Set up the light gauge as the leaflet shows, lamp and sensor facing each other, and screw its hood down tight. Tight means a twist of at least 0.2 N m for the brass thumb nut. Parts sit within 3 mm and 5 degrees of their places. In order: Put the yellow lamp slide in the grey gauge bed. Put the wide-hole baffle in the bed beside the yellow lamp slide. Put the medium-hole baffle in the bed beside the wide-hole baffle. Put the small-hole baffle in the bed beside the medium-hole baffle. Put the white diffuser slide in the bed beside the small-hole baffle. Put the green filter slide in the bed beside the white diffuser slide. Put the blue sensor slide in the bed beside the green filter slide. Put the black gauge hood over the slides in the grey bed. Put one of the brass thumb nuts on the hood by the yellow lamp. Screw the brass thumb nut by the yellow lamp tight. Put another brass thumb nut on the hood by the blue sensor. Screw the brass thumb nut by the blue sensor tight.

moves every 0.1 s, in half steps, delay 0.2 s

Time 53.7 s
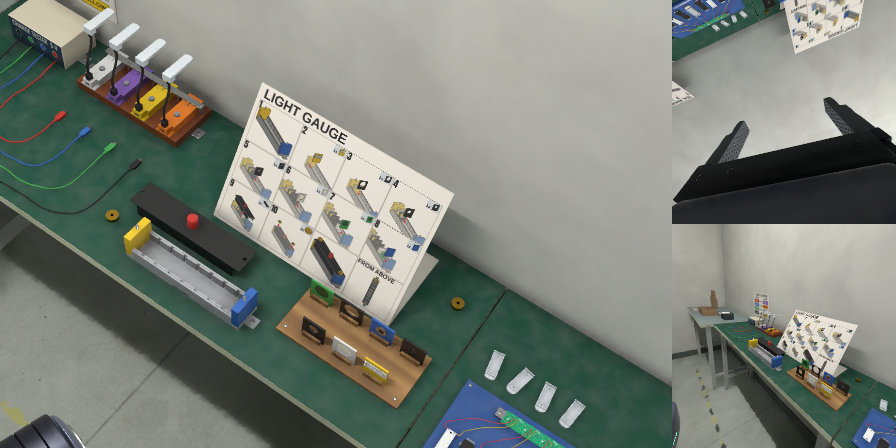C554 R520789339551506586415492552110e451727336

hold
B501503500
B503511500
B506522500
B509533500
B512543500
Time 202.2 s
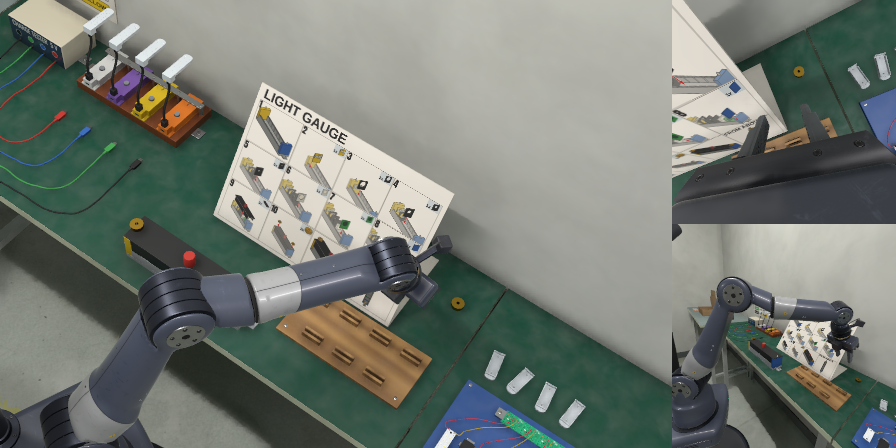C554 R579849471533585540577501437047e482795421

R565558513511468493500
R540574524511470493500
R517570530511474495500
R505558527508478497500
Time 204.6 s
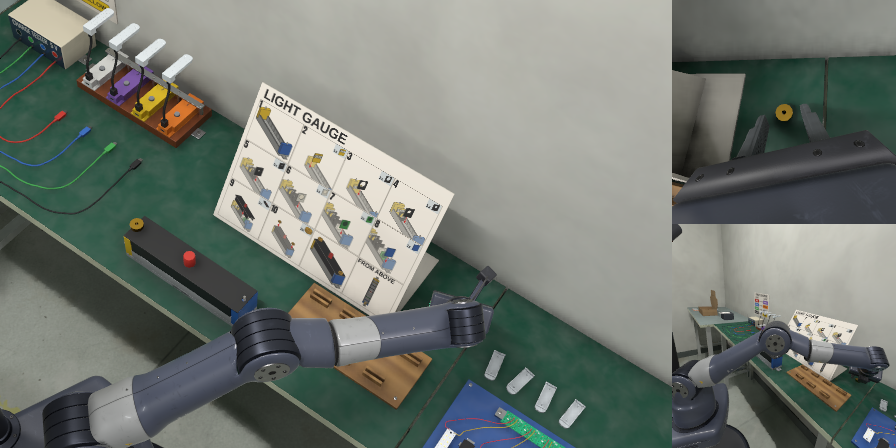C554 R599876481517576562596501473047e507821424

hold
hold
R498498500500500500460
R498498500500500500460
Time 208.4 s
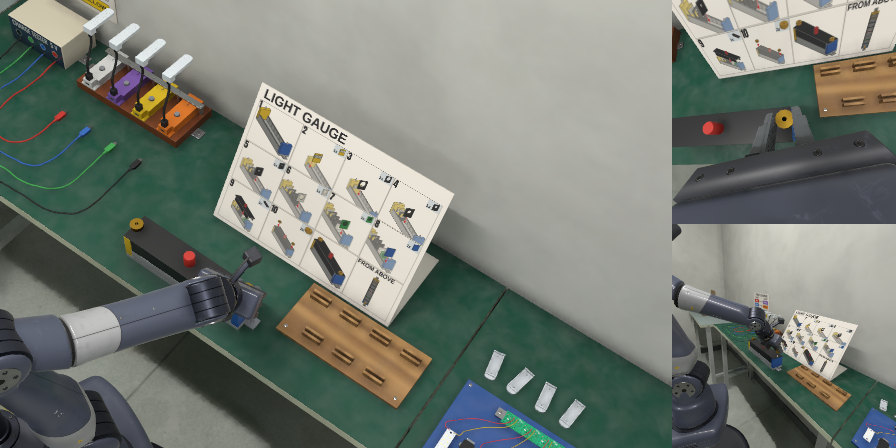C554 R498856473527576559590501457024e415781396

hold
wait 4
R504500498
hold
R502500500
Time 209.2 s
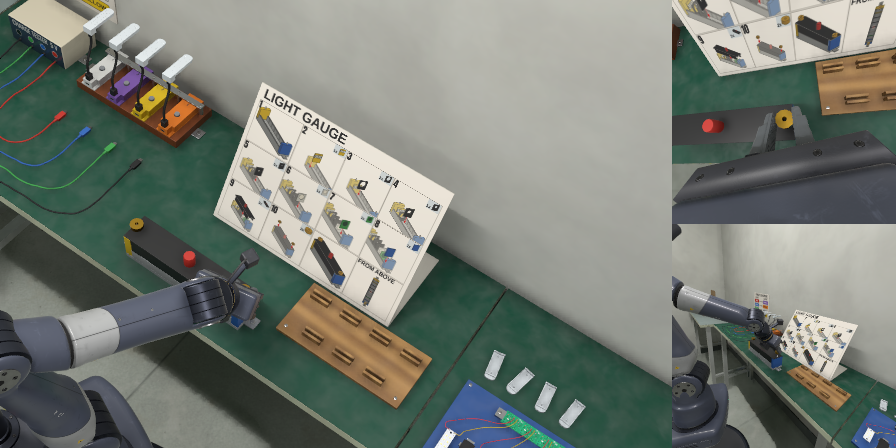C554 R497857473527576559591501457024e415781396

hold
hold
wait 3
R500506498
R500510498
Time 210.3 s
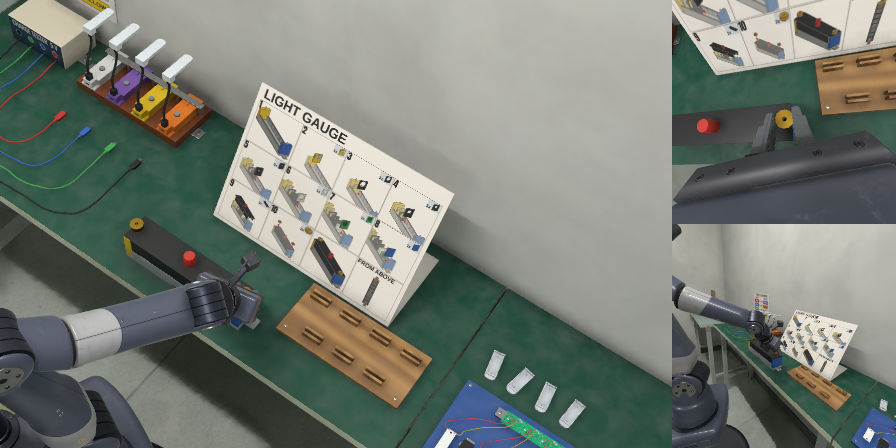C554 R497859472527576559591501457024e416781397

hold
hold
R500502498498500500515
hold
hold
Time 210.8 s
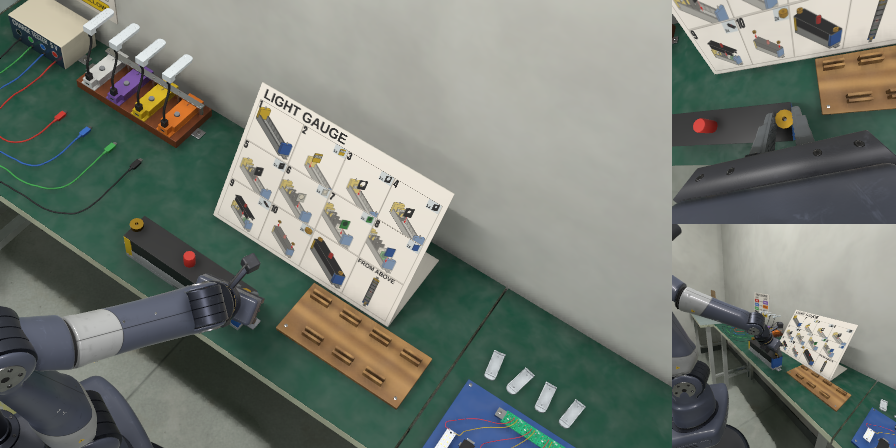C554 R497861473527576559590501457024e416781397

hold
hold
hold
R500500500494502503500
R500500500481502510500
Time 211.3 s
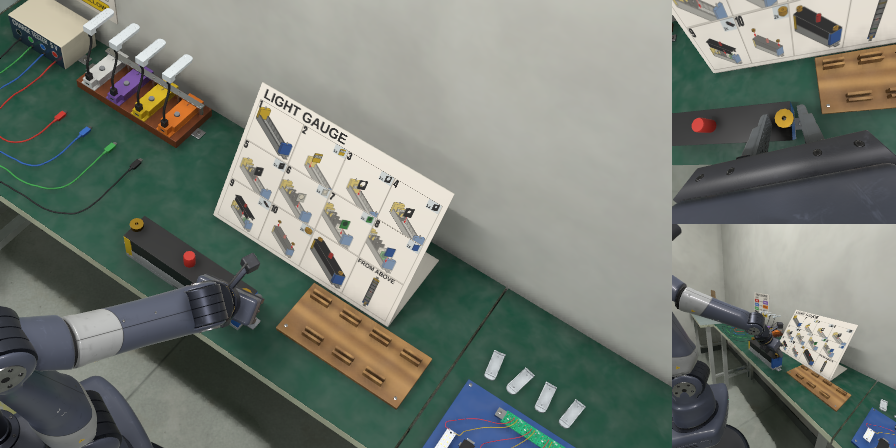C554 R497861472527577558590501457039e416781397

R500500498470504515500
R502502496466504516500
R500502496466504516500
R500502498468504517500
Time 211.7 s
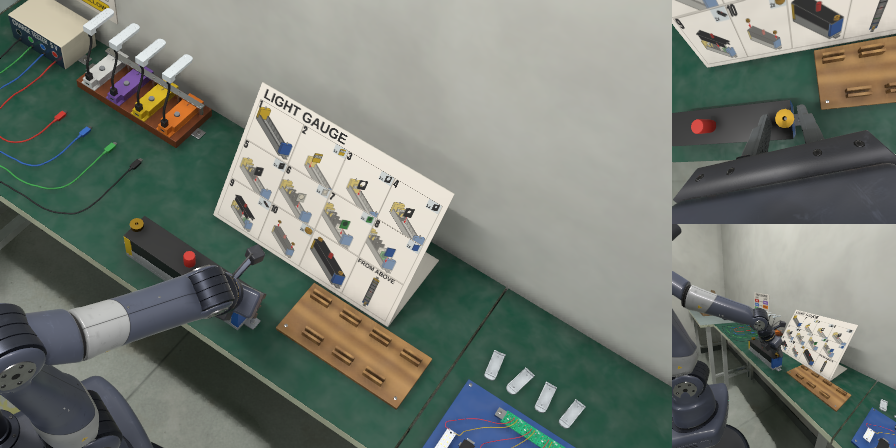C554 R497861472522587545589501455039e422780400

R500502498468504517500
R500504498468504519500
R498504496468504519500
R498502496468504519500
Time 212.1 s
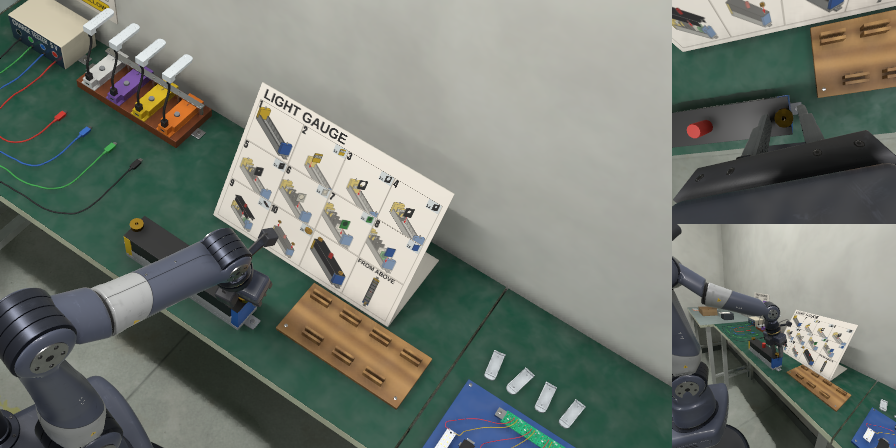C554 R497862472511597521588501453039e432779407

R500500498474502513500
R500500498487500507500
hold
hold
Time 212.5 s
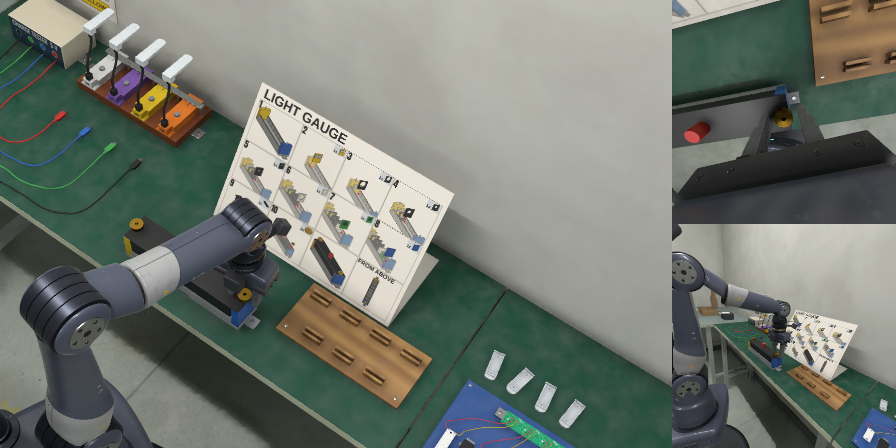C554 R497862472500600500587501451039e439779414

hold
hold
R498500500
R498500500500500500460
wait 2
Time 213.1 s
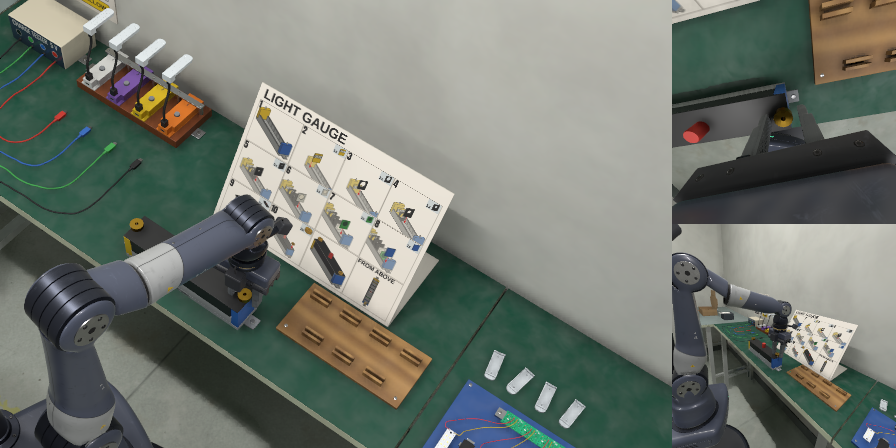C554 R497862471499600500587501451039e439779414

hold
hold
hold
R500500500500544500500
R500500500500588500500
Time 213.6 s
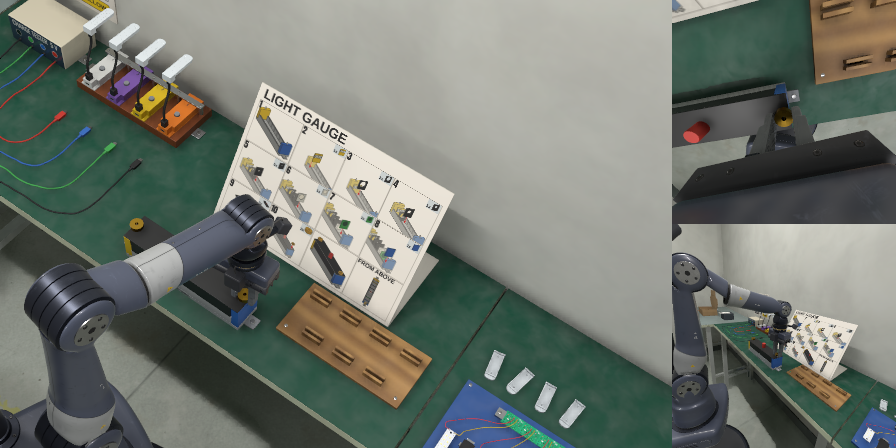C554 R497862471499600500587501451024e439779414

R500500498500606500500
R500500498500606500500
R500500498500606500500
R500500498498606500500
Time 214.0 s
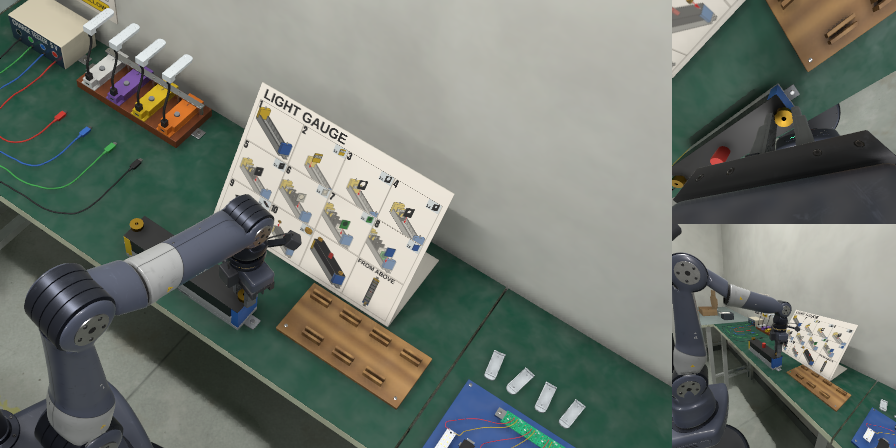C554 R496862471499600500551501414024e439779414

R500500498498606500500
R500500498500608500500
R500500498500608500500
R500500498498608500500
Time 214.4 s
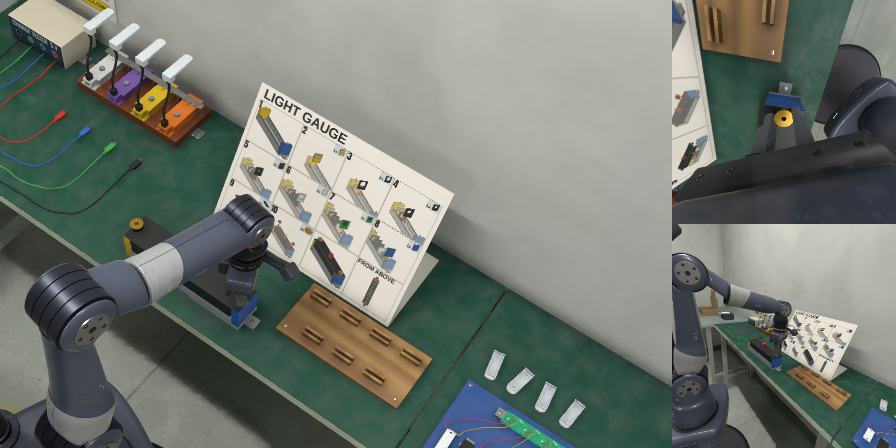C554 R496862472499600500464500407024e439779414

R500500498498608500500
R498500498498608500500
R498500496500608500500
R498500496500606500500
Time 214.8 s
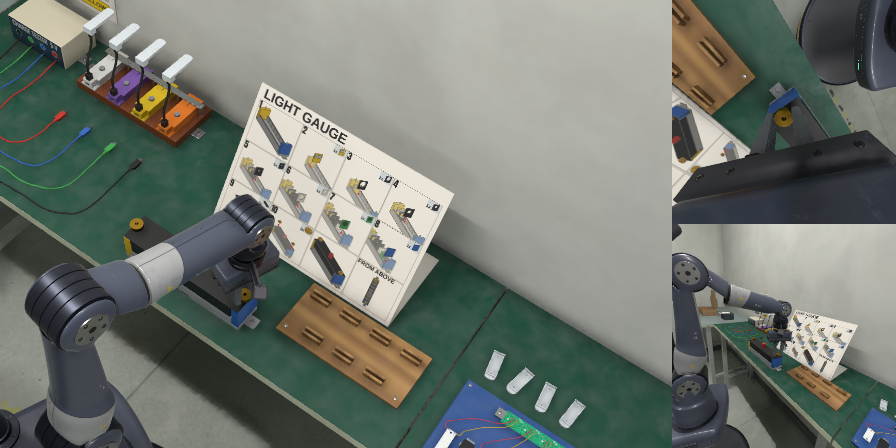C554 R497862472499600500412499452024e439779414

R498500496498606500500
R498500496498598500500
R498500496498562500500
R498500498500524500500
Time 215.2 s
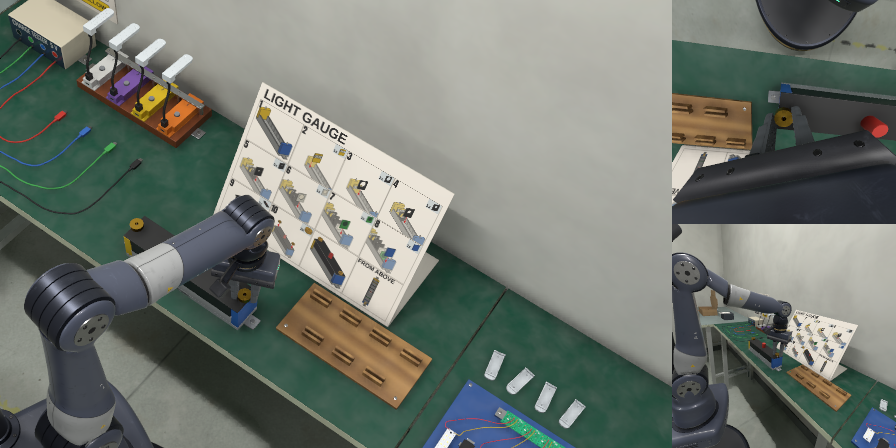C554 R497862472499600501405499530024e439779414

hold
hold
R498500498500498500510
hold
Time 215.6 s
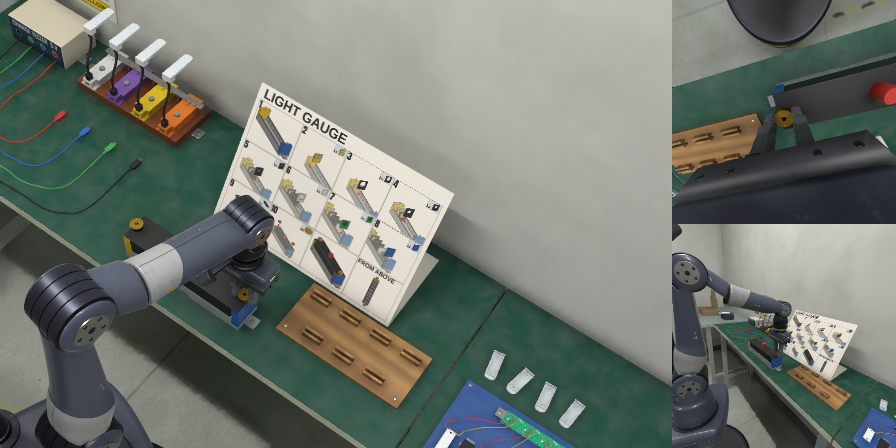C554 R497862472499600501417499555024e439779414

hold
hold
R500498498500492500500
R500498498500454500500
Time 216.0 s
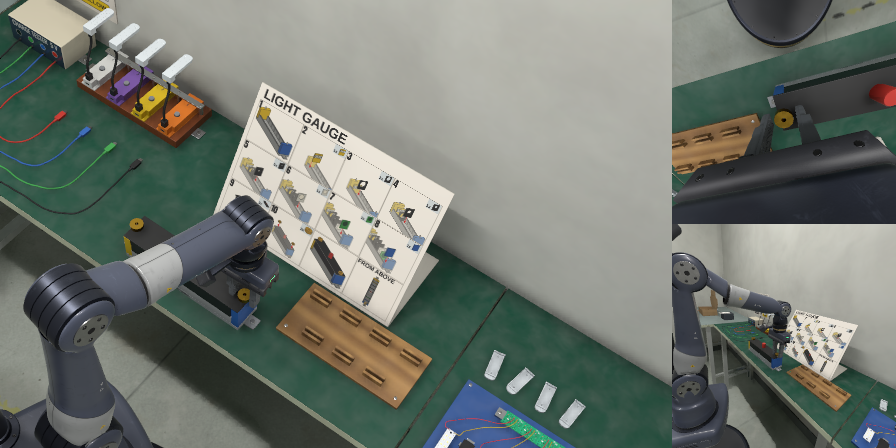C554 R496863472499600501416499555034e439779414

R500500498500414500500
R500500500500394500500
R500500500500390500500
R500498498500390500500
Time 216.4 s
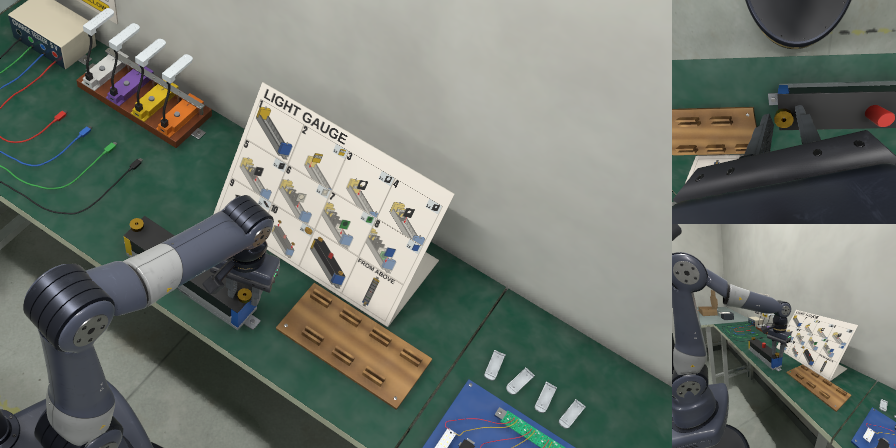C554 R496862471499600501403499525034e439779414

R500500498500392500500
R500500498500390500500
R500500500500390502500
R500498500500390502500
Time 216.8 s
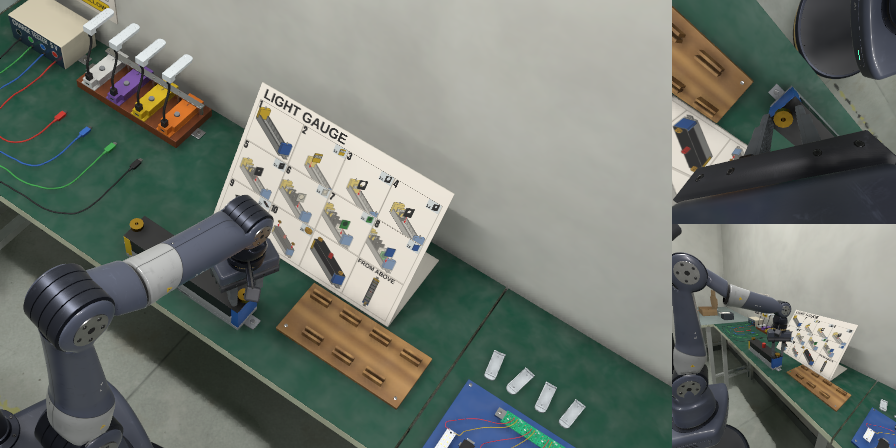C554 R496863471500600500422500438034e439779414

R500498498500390500500
R500500498500390500500
R500500498500392500500
R500500500500392500500
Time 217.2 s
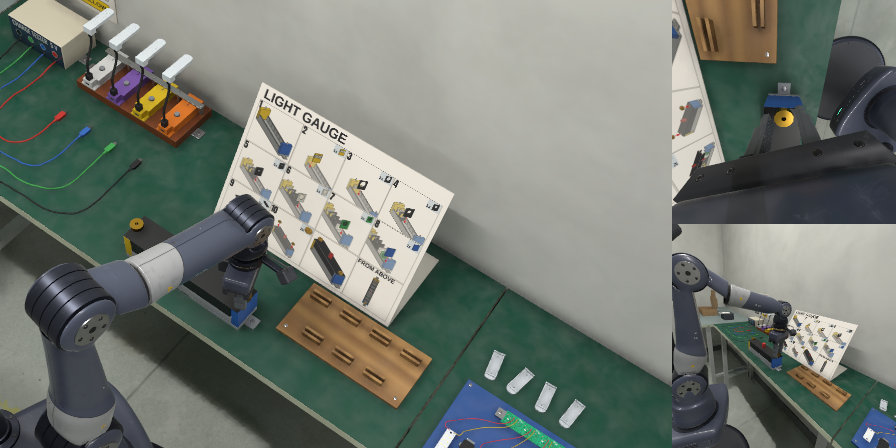C554 R497862471499600500483500401034e439779414

R498500498500392500500
R500500498500390500500
R500498498500390500500
R500498500500390500500
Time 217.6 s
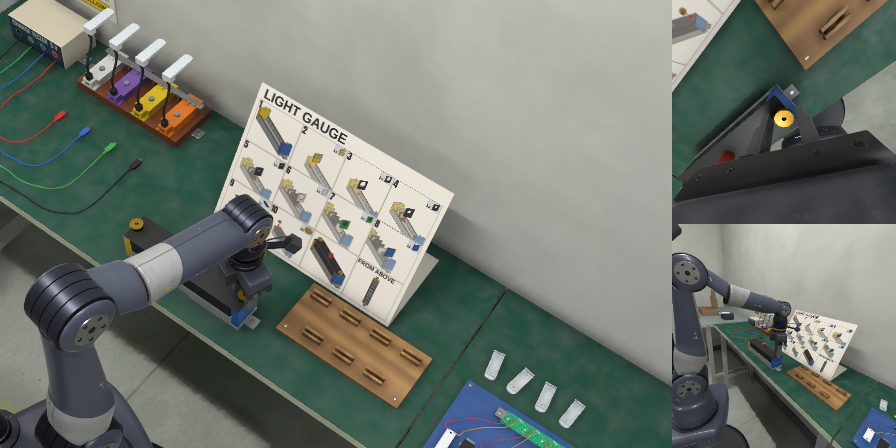C554 R496863471500600500560500420034e439779414

R500498500500390500500
R500500500500390500500
R500500498500390500500
R500500498500392502500
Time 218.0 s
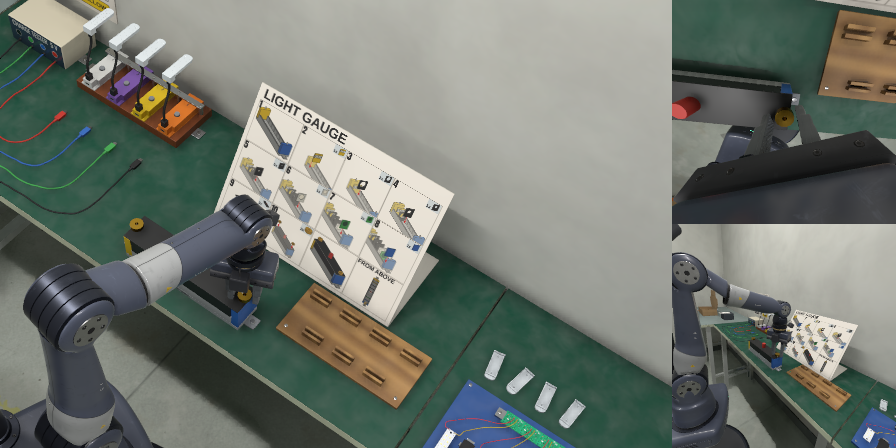C554 R496862472500600500599500490034e439779414

R500498498500390502500
R500500500500388500500
R500500500500390500500
R500500498500392500500
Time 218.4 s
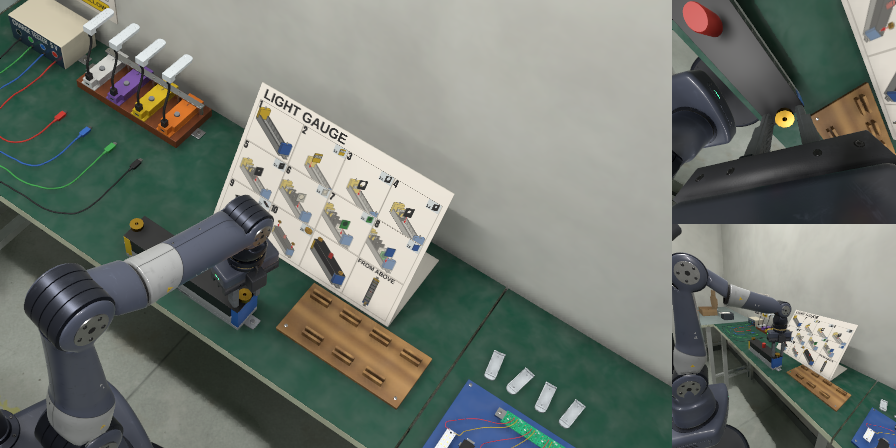C554 R496862471499600500567500574034e439779414

R500498498502392500500
R500498498502392500500
R500500498500396500500
R500500500500436500500
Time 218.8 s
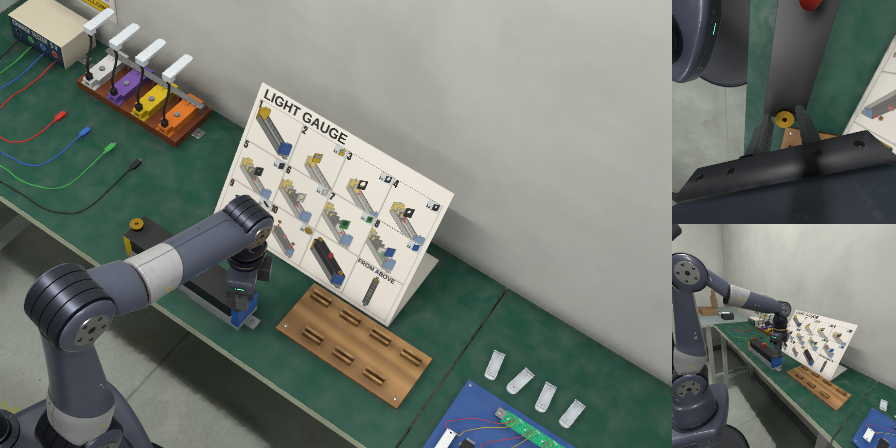C554 R496862471499600500503500600034e439779414

R500500500500476500500
hold
hold
R500498498500502500466
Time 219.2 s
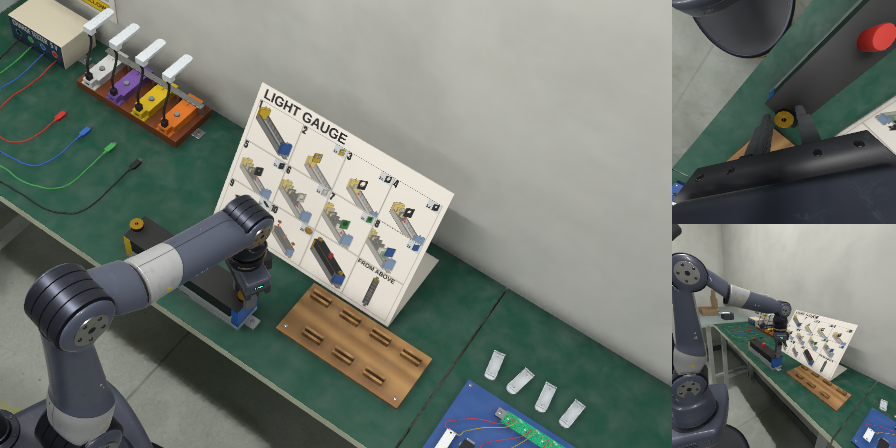C554 R496863472499600500455499589034e439779414

hold
hold
hold
R500500498500506500500
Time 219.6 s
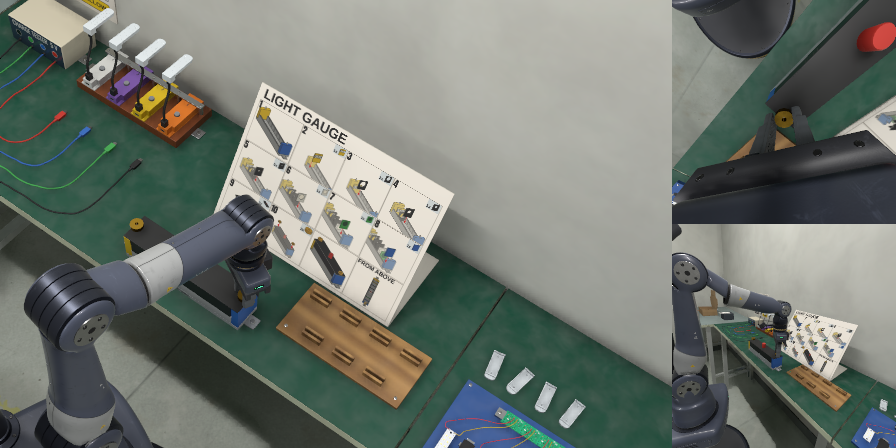C554 R496862472499600500455499589025e439779414

R500500498500544500500
R500500498500586500500
R500500498500606500500
R500500498500610500500
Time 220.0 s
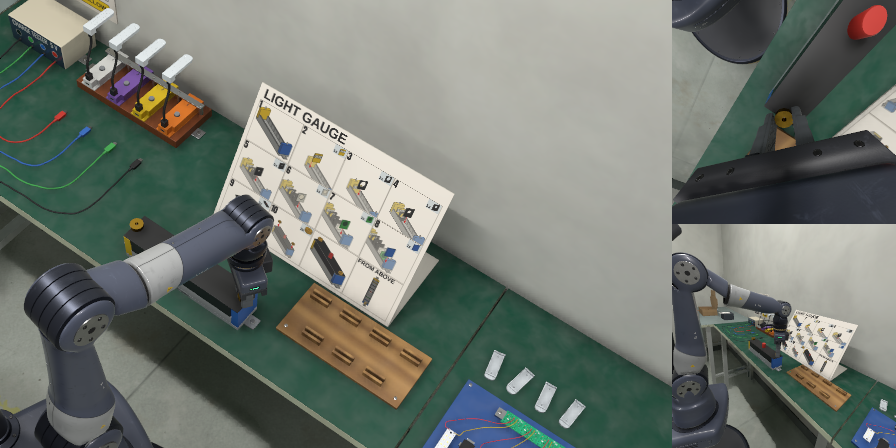C554 R496862472499600500487499599024e439779414

R500500498500612500500
R500500498500610500500
R500500498500610500500
R500500498500610500500
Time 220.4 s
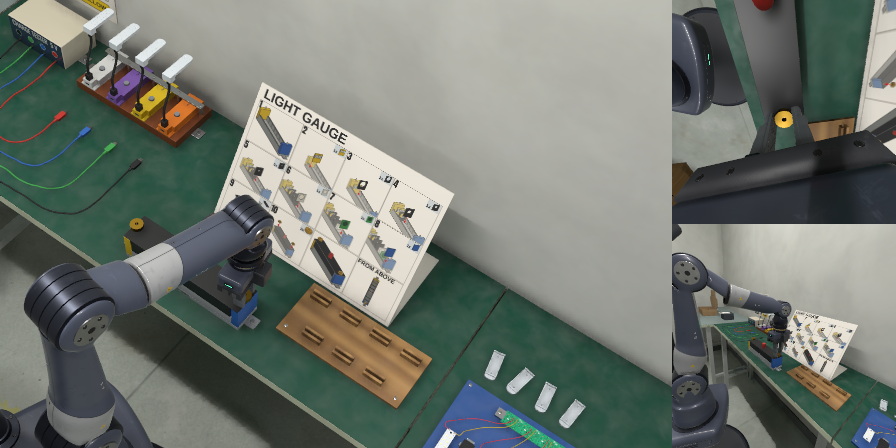C554 R496862472499600501563500577024e439779414

R500500496500612500500
R498500496498612500500
R498500496498610500500
R498500496500610500500
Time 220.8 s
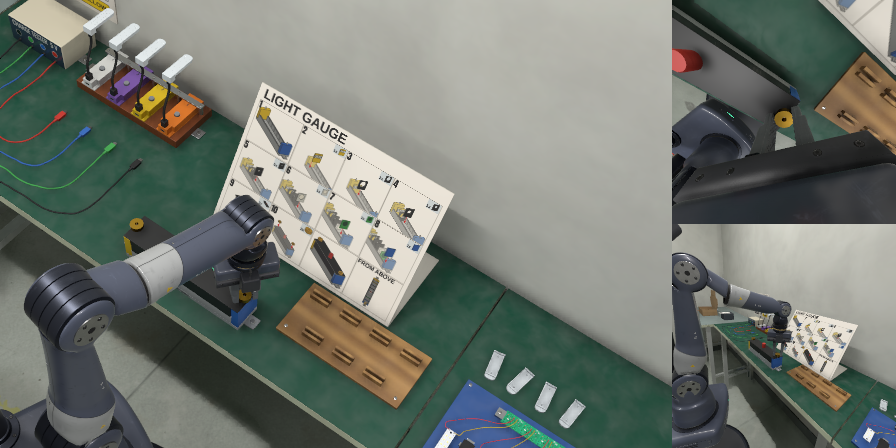C554 R497862472499600501599500516024e439779414

R498500496500610500500
R498500496498610500500
R498500496498610500500
R498500498500608500500
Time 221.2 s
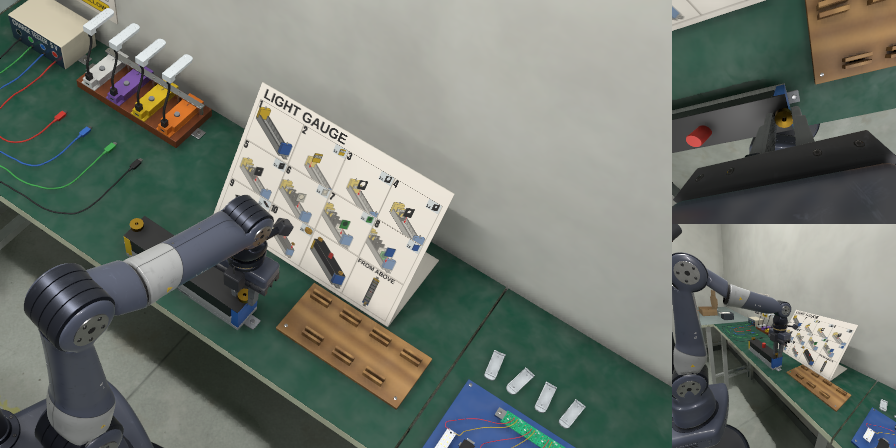C554 R497862472500600501579501438024e439779414

R498500498500610500500
R496500498500610500500
R496500498500610500500
R496500498500610502500
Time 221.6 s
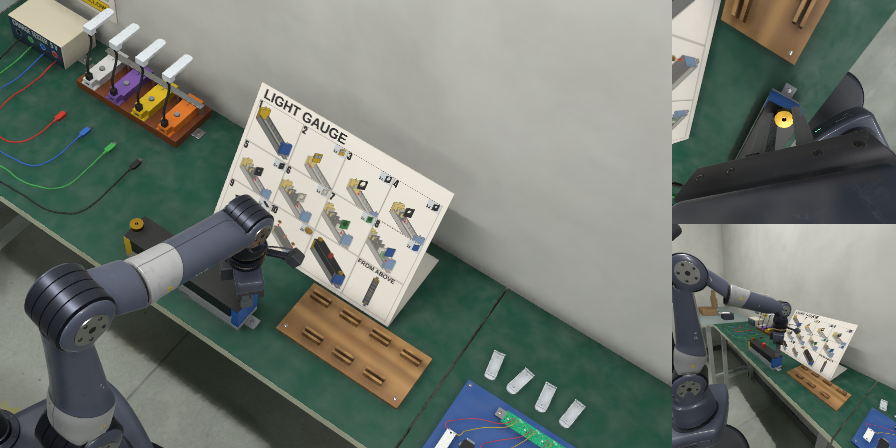C554 R497863472500600500508500400024e439779414

R496500498500610502500
R498500498500610500500
R498500498500610500500
R498500500500610500500
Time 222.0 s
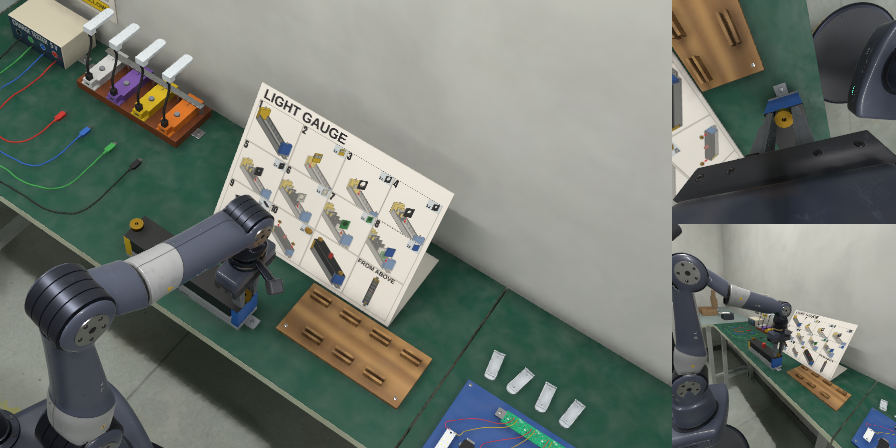C554 R497863471500600500432500426024e439779414

R498500500500608500500
R498500500500610500500
R498500500500610500500
R498500500500602500500
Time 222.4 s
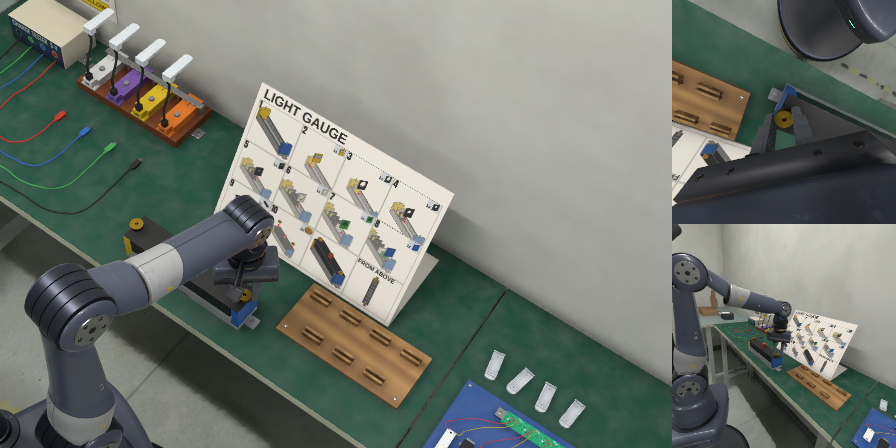C554 R497863471499600500400499499024e439779414

R498500500500566500500
hold
hold
hold
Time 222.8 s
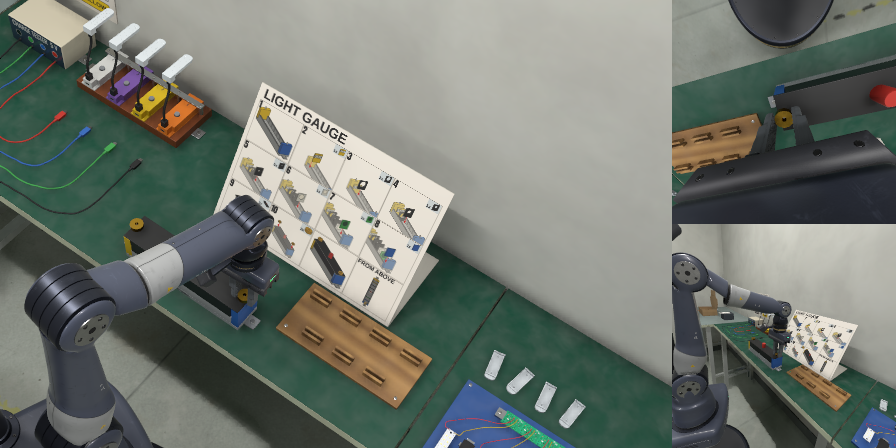C554 R497863471499600500417499556024e439779414

R498500500500500500510
hold
R500500498
hold
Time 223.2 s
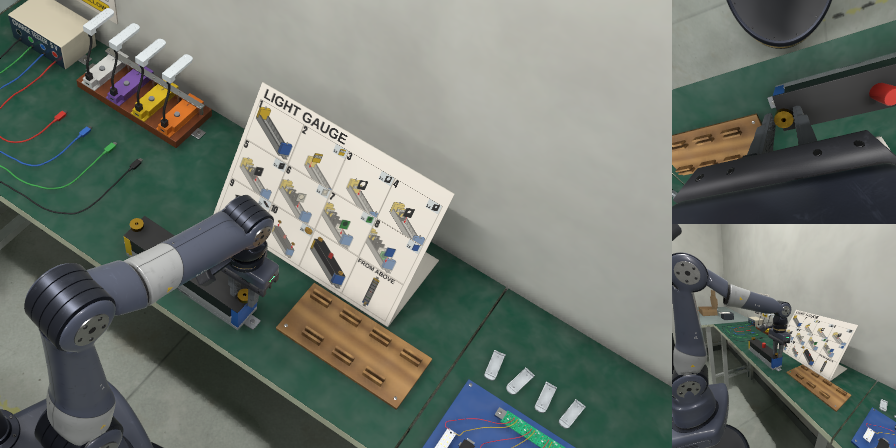C554 R496863472499600500417499556034e439779414

R500498498500474500500
R500498500500430500500
R500500500500400500500
R500500498500392500500
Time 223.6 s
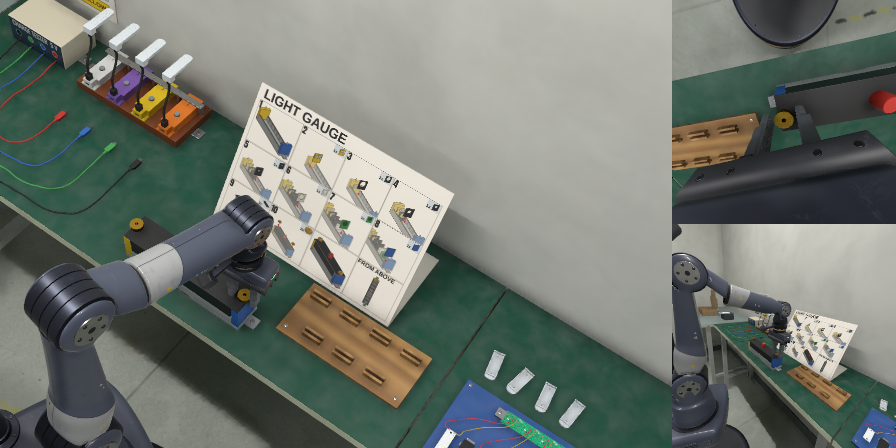C554 R496863471499600500406499535034e439779414

R500500498500390502500
R500498498502392502500
R500500500502390500500
R500500498500390500500
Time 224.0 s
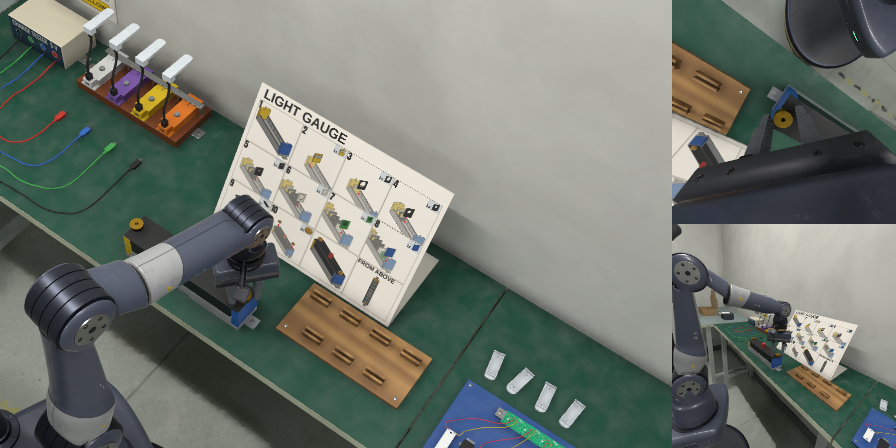C554 R496863471499600500406499465034e439779414

R500500498500388500500
R500498500500390500500
R500498500500390500500
R500500500500390500500
